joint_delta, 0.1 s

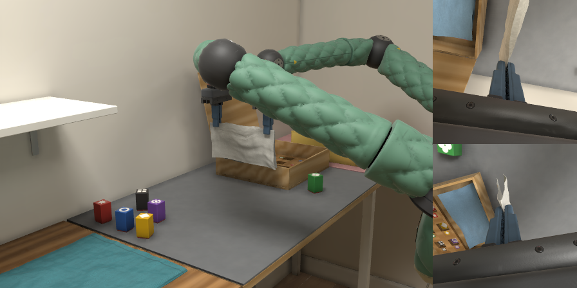R joints 117 33 -100 110 -68 87 -105, 676 -37 212, 0 0 -100, 1 100 0, 2. L joints 117 15 -111 76 -61 84 -126, 877 -37 212, -1 0 -100, 0 100 0, 2. Torso joints 461. Base. Camera -120 1277 564, 59 -77 -25, -80 -60 -1

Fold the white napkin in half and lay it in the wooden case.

R500528494503494507476503 L493468504466503502500503 B500500500
